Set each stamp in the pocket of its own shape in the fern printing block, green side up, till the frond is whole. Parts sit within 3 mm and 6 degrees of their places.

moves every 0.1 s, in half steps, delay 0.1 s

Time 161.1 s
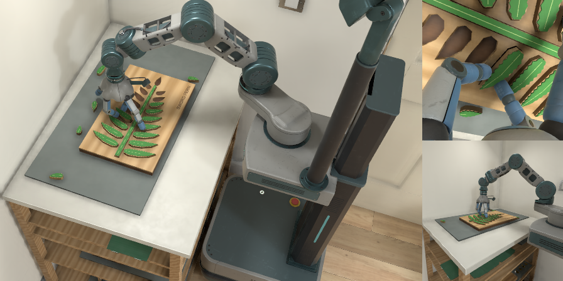C554 R446861538503600496433498426013t500485657i612500647m500517657r389500648e507761543

Rt500499500i501500500m500501500
Rt500497500i500500499m500503500
R501502503i502500498
Ri500500499
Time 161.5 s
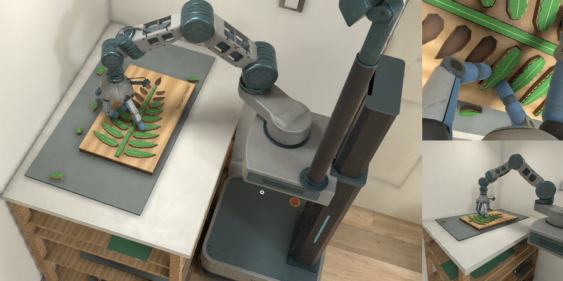C554 R446861538502600496433498426016t500483657i612500648m500518657r389500648e507761543

Rm500501500
hold
hold
R500490500t500498501
R501478503500502500500t500495501m500503500
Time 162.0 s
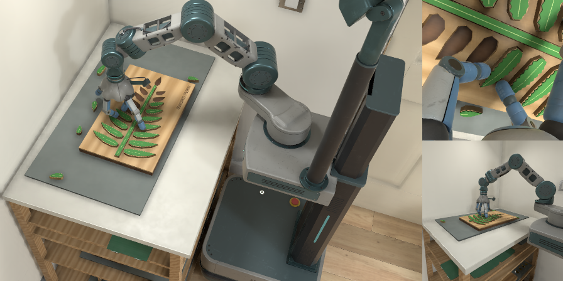C554 R446861538503600495433498426018t500482657i612500647m500519657r389500648e508761543

R498476520502508501500i504500497r495500497
R496480545502516501500t500498500i506500496r491500494
R494484576500528500500i506500496r491500493
R494484599501538498500i505500496r493500494
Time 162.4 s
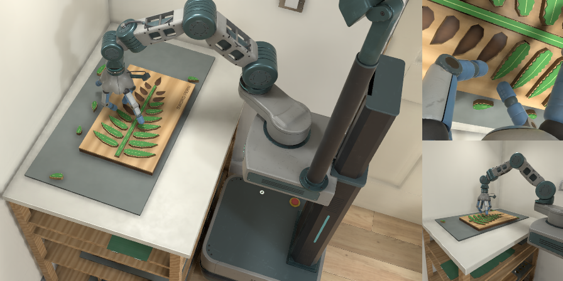C554 R446856545502600496427498432025t500478657i616500644m500522657r382500644e509759545

R492488610503542499500i505500496e500516549
R490494609504542500500i505500497r497500497
R492498610504544500500
R492498610503544499500i502500498
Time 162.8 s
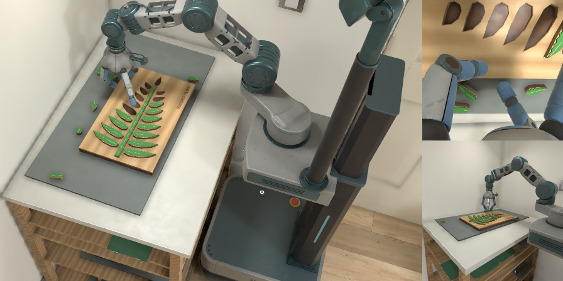C554 R444854568501600497410500457025t500478657i622500640m500522657r377500639e509762555

R492496610503542499500
R492496610503542502500
R491502607503540502500
R492510598503538502500
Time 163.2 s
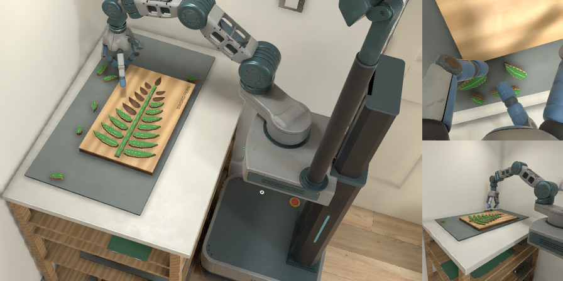C554 R443853591500600499401500488025t500478657i624500638m500522657r376500639e507767565

R494514576502530501500
R496512549502520501500
R499506525
hold
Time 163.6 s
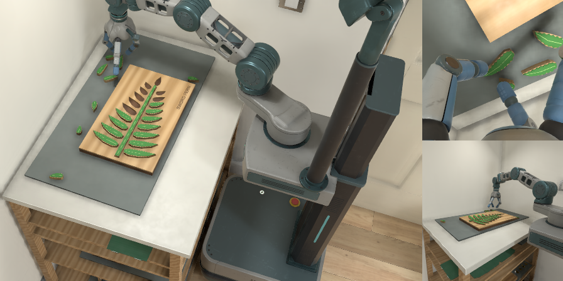C554 R442856605500600499400500507025t500478657i624500638m500522657r376500639e504776572

R499500502
hold
hold
R493518496500502500500
R486536492
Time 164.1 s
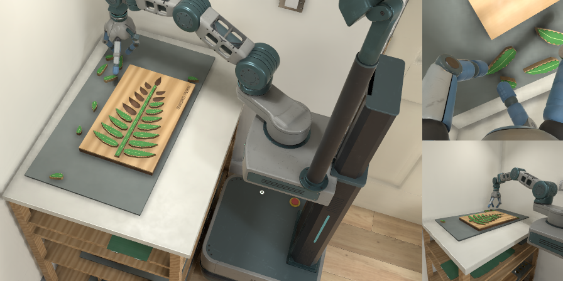C554 R441856606500600500400500507025t500478657i624500638m500522657r376500639e504777572

R488546493
R496542500
R501528503
R500518500
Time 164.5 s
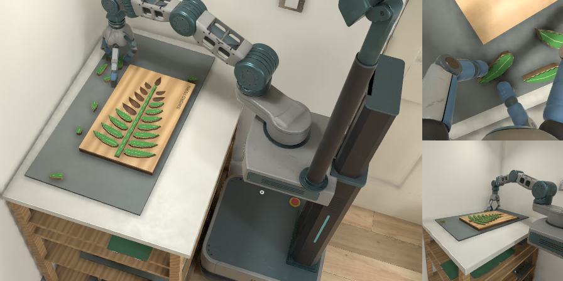C554 R440864605500600500400500508025t500478657i624500638m500522657r376500639e501782572

hold
hold
R500500500
Rt500505500m500496500
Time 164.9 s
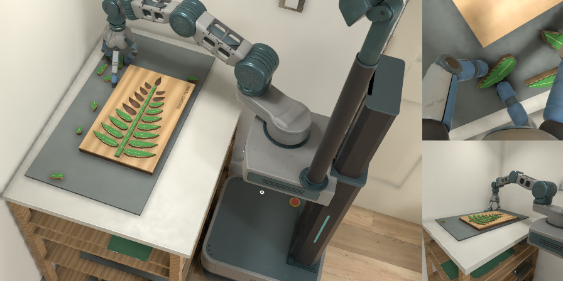C554 R440867605500600500400500508025t500478657i624500638m500522657r376500639e501783572

hold
Rt500505500m500496500
Rt500505500m500496500
Rt500501500m500498500
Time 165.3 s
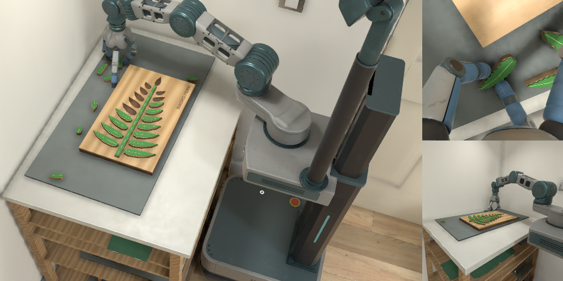C554 R440867605500600500400500508017t500483658i624500638m500519657r376500639e501783572

Rt500502498i499500501m500496498r501500501
R500500500i497500502r503500502
R500492500t500504499i496500503m500495498r504500503
R500480500i495500504r505500504
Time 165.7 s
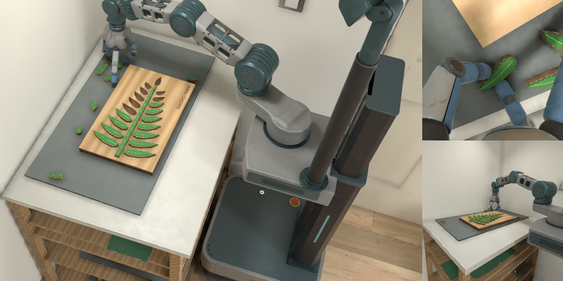C554 R440867605500600500400500508015t500484657i622500640m500518657r378500640e501783572

R500466500i495500504r505500504
R500458500
R500458500i496500503r504500503
R500462500
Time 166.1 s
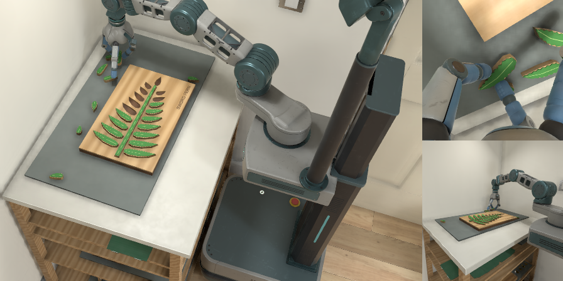C554 R440859605500600500400500508015t500485658i617500644m500518658r384500644e502780572

R500478500
R500492500
hold
hold
R506496478500490500500e510482495
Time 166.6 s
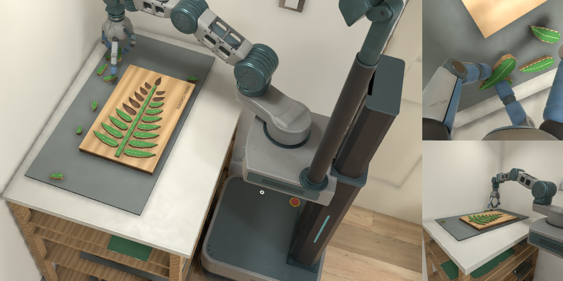C554 R439856605500600500400500508015t500485658i615500646m500518658r386500646e502778571

R512492449500478500500e519460484
R518490415500466500500
R522494394500458500500
R524498383498452499500
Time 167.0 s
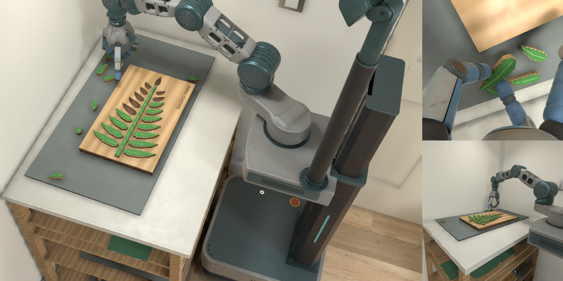C554 R442854592500600500401500489015t500485658i615500646m500518658r386500646e507767565

R525498382498452499500
R525498382498452499500
R525500382498452499500
R524502386497454498500
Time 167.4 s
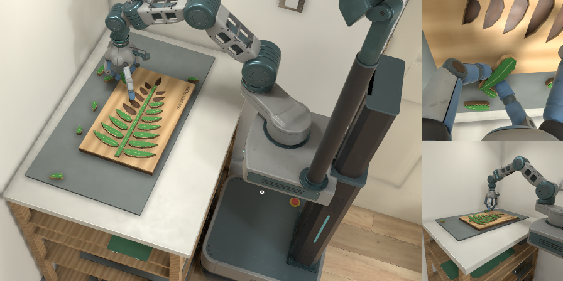C554 R447854570500600500409500459015t500485658i615500646m500518658r386500646e511760556

R521506396497458498500
R516506419498466499500
R513506444498476499500
R506504471
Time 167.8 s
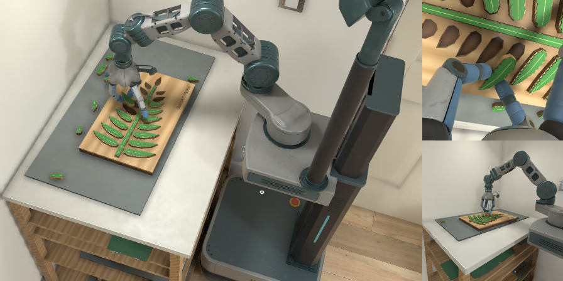C554 R451855548500600499425500433015t500485658i615500646m500518658r386500646e514755547

hold
hold
hold
R501514503498500499500e498512508
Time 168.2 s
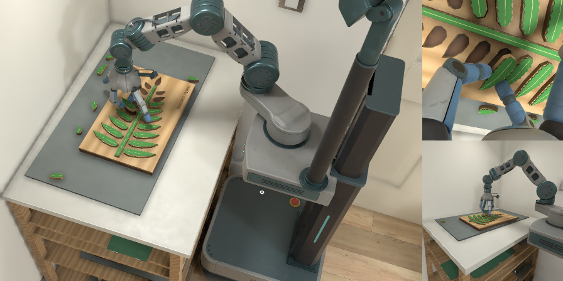C554 R452856545501600498429499430015t500485658i615500646m500518658r386500646e514755546

R501526503
R500524500
R501514498
R501510498
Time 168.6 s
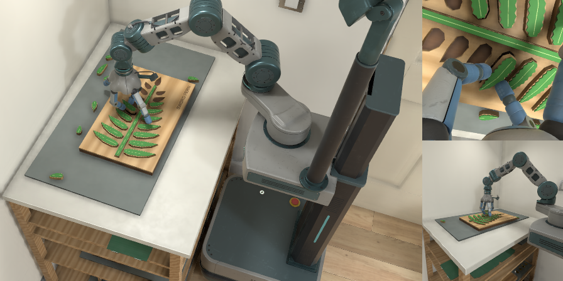C554 R452859545501600497429499430015t500485658i615500646m500518658r386500646e513757547

R499508502
hold
Rt500502499m500496498
R500502500t500501500m500499500
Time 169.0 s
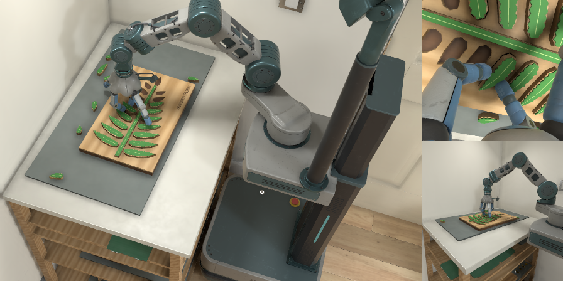C554 R452861545501600497429499430015t500485658i615500646m500518658r386500646e512758547

R502502501t500499500m500501500
Rt500496500m500503500
Rm500503500
hold
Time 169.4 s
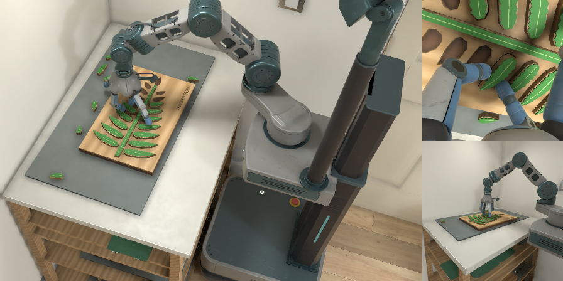C554 R452861545501600497429499430017t500484658i615500646m500520658r386500646e513758547

Rm500503500
R500500500t500498501
R500490500
R498480503500502500500t500497501m500503501
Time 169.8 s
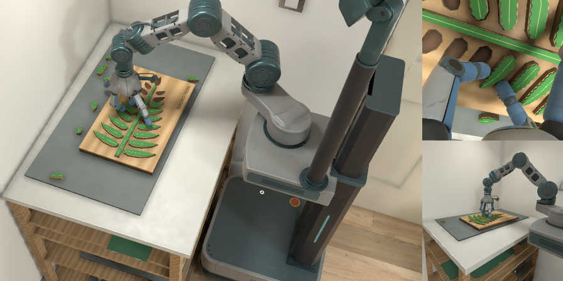C554 R452861545501600497429499430020t500482657i615500646m500521657r386500646e513758547

R490478520500514500500t500498500i501500500m500501501r499500500
R480484541500530500500i505500497m500498500r495500497
R467490569502548501500i507500495r493500495
R455492590502562501500i506500495r494500494
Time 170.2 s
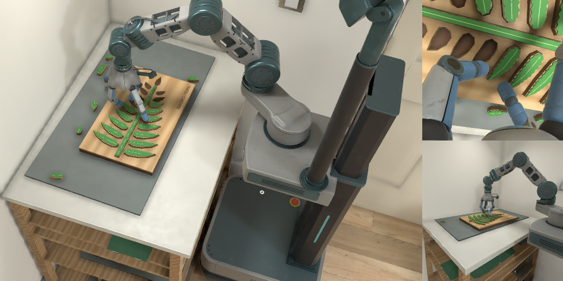C554 R449857551501600497419499441024t500479658i618500644m500522658r383500644e512758550

R452494599502570501500t500501500i505500496r495500496
R451496601503572502500i503500497r497500497
R452496599503572502500i502500498r498500498
R453496598502570504500
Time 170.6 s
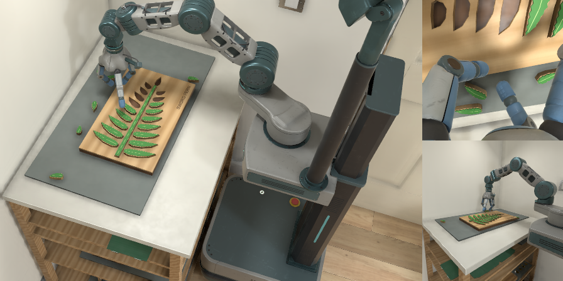C554 R439855572499600499401499489022t500480658i623500639m500521658r377500639e504766557

R454500596502568504500
R455502590502564504500
R465504570502550504500
R475506548502532504500
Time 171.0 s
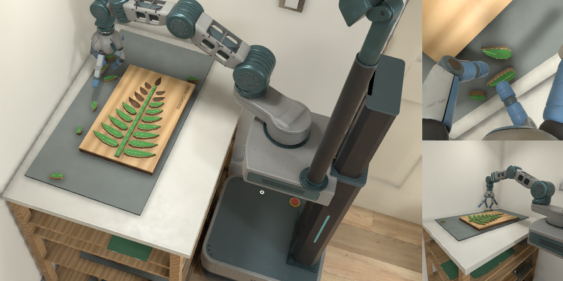C554 R431855590498600500405498532022t500480658i624500639m500521657r376500639e498777562

R488504523502516501500
hold
R497500501502500501500
R499498502
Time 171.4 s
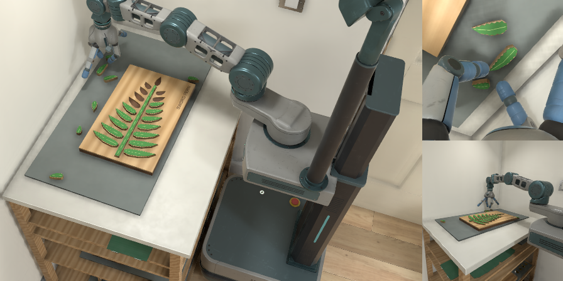C554 R428856596498600501412497547022t500480658i624500639m500521657r376500639e494786564

hold
R498502499
R493518500
R487536502
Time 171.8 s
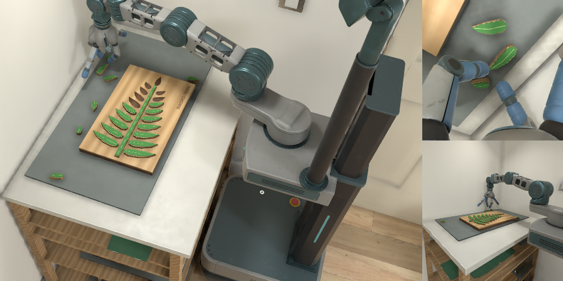C554 R427856596497600502412496547022t500480658i624500639m500521657r376500639e494786564

R488544500
R494542499
R500530500
R500520500
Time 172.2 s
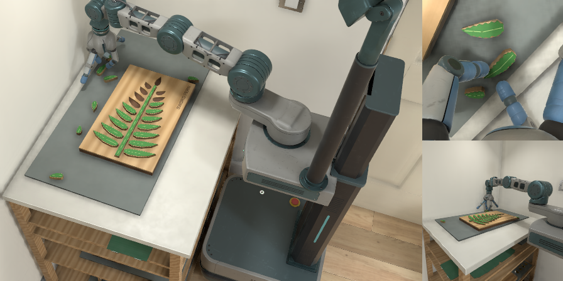C554 R425864596497600502412497547022t500480658i624500639m500521657r376500639e492794563

hold
R500502500
hold
Rt500506500m500495500
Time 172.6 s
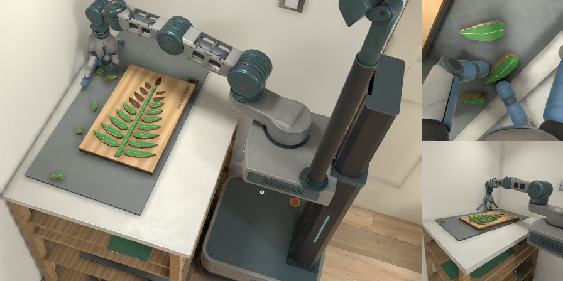C554 R425867596497600502412496546022t500480658i624500639m500521657r376500639e492795563

hold
Rt500506499m500495500
Rt500506499m500495500
R500498500t500501499m500499499
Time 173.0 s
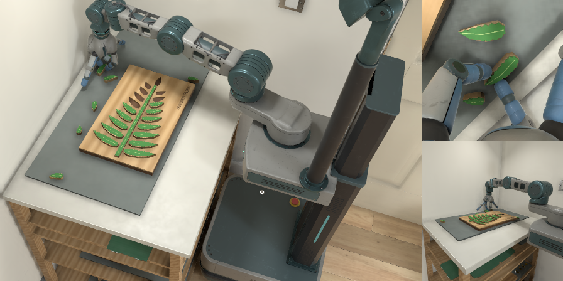C554 R426867596497600502412496547012t500486658i624500639m500517658r376500639e492794564

R500490500t500502498i499500501m500495497r501500501
R500482500i497500502r503500503
R500468500t500504499i496500503r504500503
R500458500i496500504r503500503
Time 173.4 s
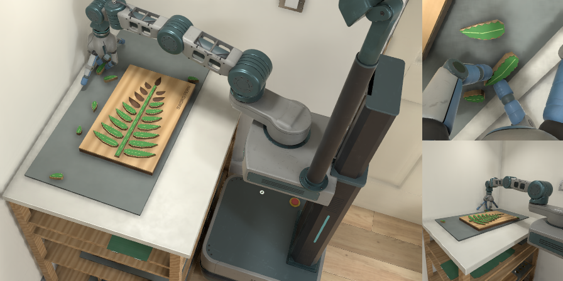C554 R425865596497600502412496547010t500486657i622500640m500516657r377500640e492793563

R500456500i495500504r503500503
R501462498i494500504r505500504
R501478498i497500503r502500502
Ri498500502
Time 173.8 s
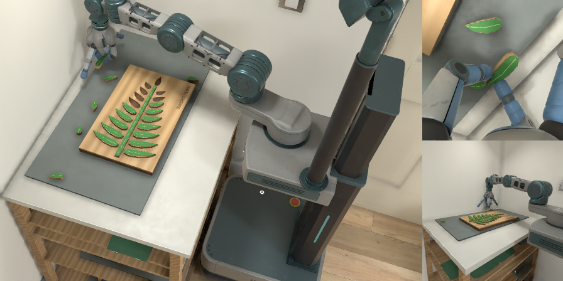C554 R425856596497600502412496546010t500487658i616500645m500516657r382500643e492791563

hold
Ri501500499
R501500498500498500500i503500497r499500499
R511496486498486499500e517458506
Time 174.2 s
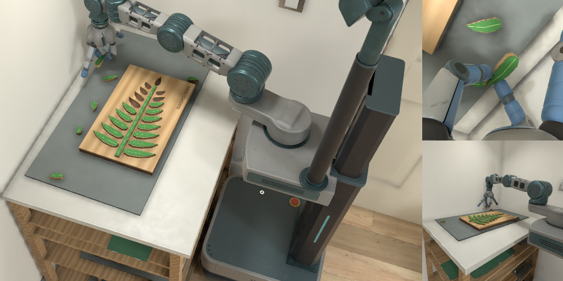C554 R426855596497600502412496547010t500487658i615500646m500516657r383500644e492791563

R524492468498472499500i498500501e534424506
R541490443498454499500
R553494424499440497500
R558496416498432496500
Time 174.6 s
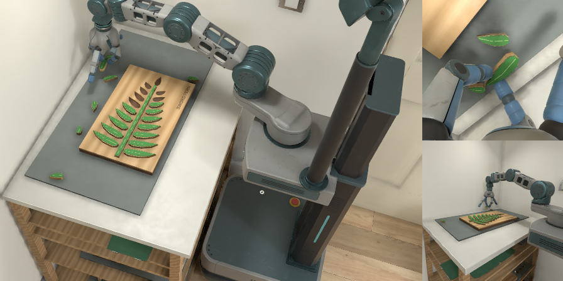C554 R430855590497600501404497528010t500487658i615500645m500516657r382500643e498778563

R560498417498432496500
R559500419497432498500
R557502418495432497500
R556504419495434497500
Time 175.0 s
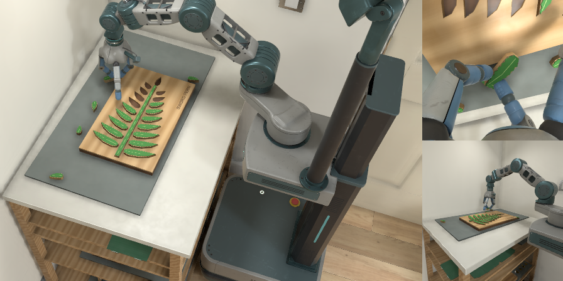C554 R442854572498600499402498479010t500487658i614500646m500516657r382500643e509763557

R552506426495440497500
R541506443497454498500
R527506463498468499500
R514506481498484499500
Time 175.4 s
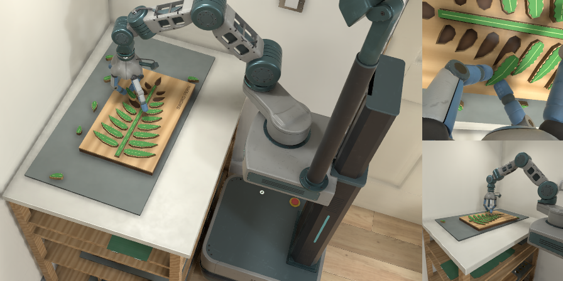C554 R453855557500600497420498440010t500487658i614500646m500516657r382500643e516756553

hold
hold
hold
R500512500498500496500
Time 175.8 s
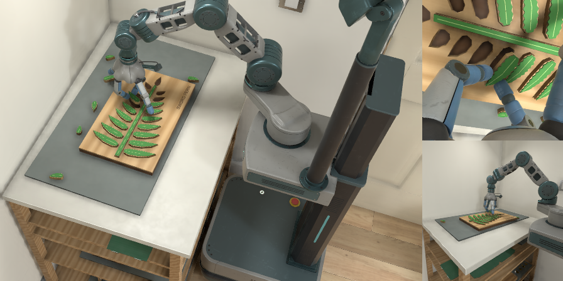C554 R455856554501600496425498434010t500487658i614500646m500516657r382500643e517756552

R500524500
R499524502497500498500
R500516500
R500510500
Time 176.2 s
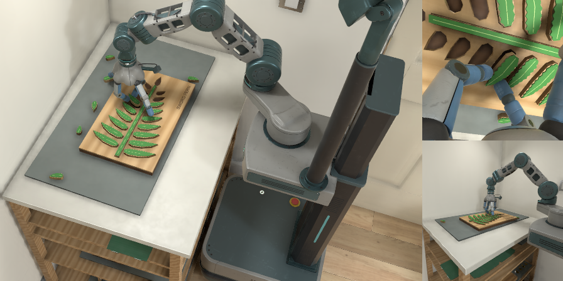C554 R454860554503600494425498434010t500487658i614500646m500516657r382500643e515758553

R500508500
hold
Rt500502499m500496499
Rt500501500m500499500
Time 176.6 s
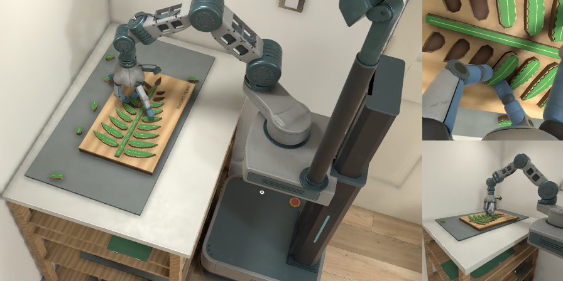C554 R454861554503600494425498434010t500487658i614500646m500516657r382500643e514758553

Rt500499500m500501500
Rt500496500m500503499
hold
hold
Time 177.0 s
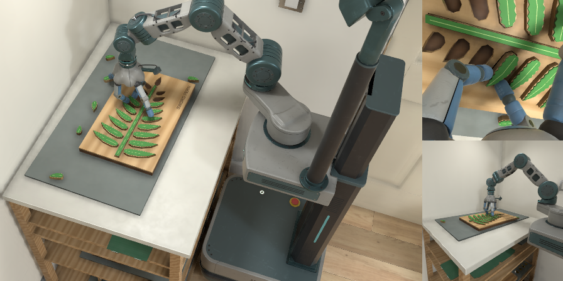C554 R454861554503600494425498434012t500487657i614500646m500518658r382500643e514758553

Rm500499500
Rt500497501
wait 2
R500490500t500497501
R501480503t500490501i502500499m500505500r499500499
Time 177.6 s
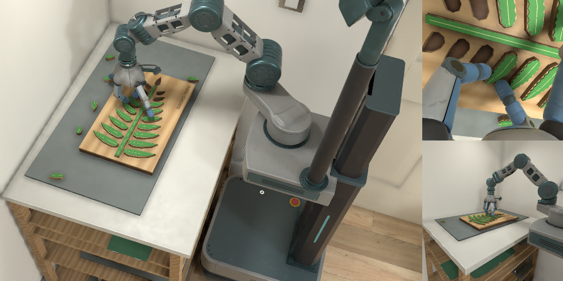C554 R454860554503600494425498434016t500483658i614500646m500518657r382500643e514758553

R498478520503498499500t500480500i506500496m500517500r497500497
R493482543504494500500t500474499i507500494m500529500r496500496e507506516
R486486569507488500500t500473500i506500495m500536500r496500496
R485488591508486498500t500466500i504500496m500538500r497500497
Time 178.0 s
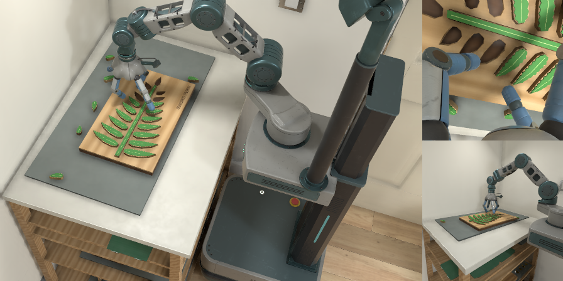C554 R453856563503600497428500431071t500455658i621500641m500545658r378500640e515759555

R483492602509484496500t500465500m500538500
R483494602509484496500t500463499m500536499
R483494597510486499500i501500499
R483496590510486499500
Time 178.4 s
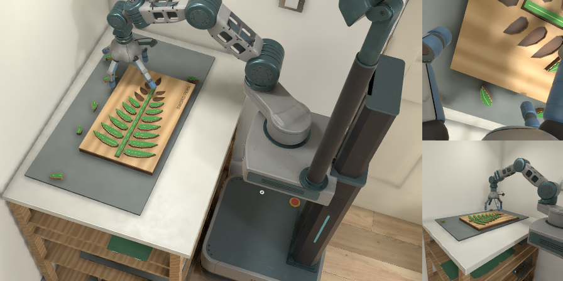C554 R450855582505600503435505424152t500414658i623500639m500585658r377500639e512763560

R487500572508490498500
R492504549505492499500m500501500
R495504523505496499500
R498502508
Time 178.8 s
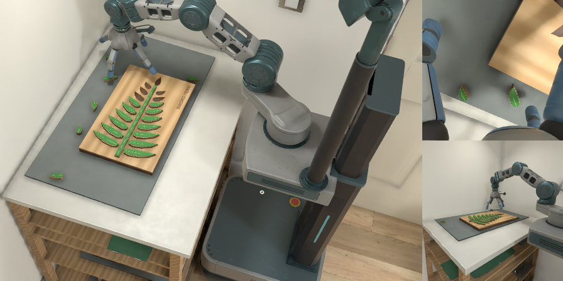C554 R448855595506600507441509420160t500407657i624500639m500592657r377500639e508769565

hold
hold
R500510500
R499524497
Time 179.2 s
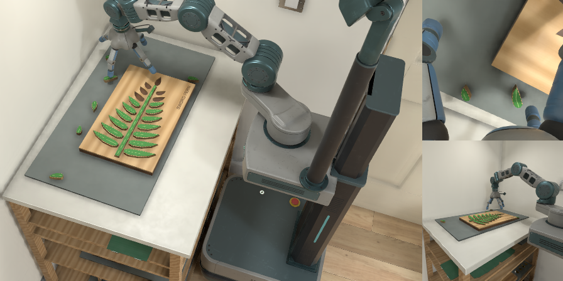C554 R448855596506599508441510420160t500407657i624500639m500592657r377500639e507769564

R498536499
R500538500
R500532500
R502524501
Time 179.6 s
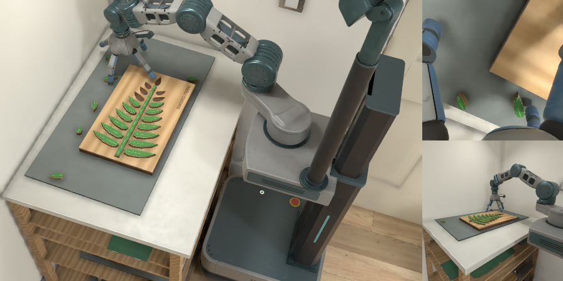C554 R448862596507599508441511420160t500407657i624500639m500592657r377500639e506772565

R499512509
R499504518
R498500522
R500500523
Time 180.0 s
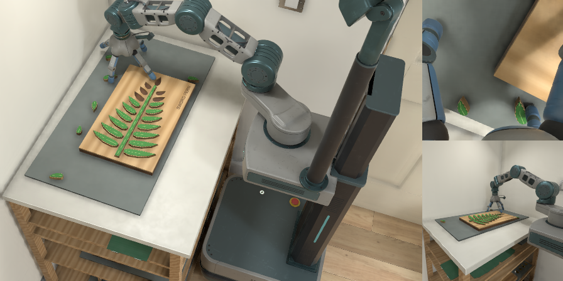C554 R447865598506599508441510420160t500407657i624500639m500592657r377500639e505774566

R499498513
R499494502
R500484496
R501472498
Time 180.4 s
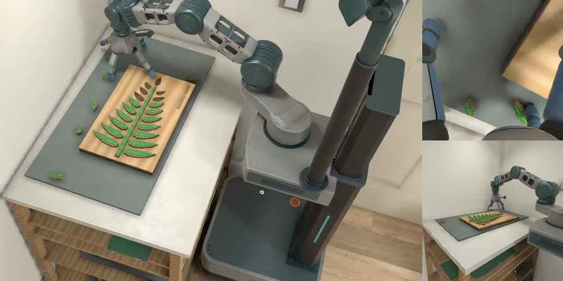C554 R447864600506599508441510420160t500407657i624500639m500592657r377500639e505775567

R500462500
R500460500499504502500t500507500m500493500
R496472495501518503500t500513500m500487500
R494488491501538503500t500512500m500488500e501506498
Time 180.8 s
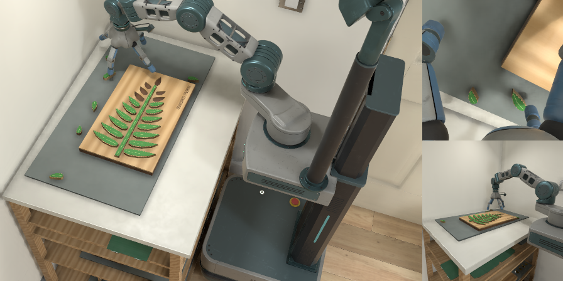C554 R447856600505600508439510421157t500412658i624500639m500588658r377500639e506771566

R486496485501562505500t500512500m500488500
R485498482500580507500t500512500m500488500
R482498480499588509500t500512500m500488500
R480500479499590509500t500512500m500488500
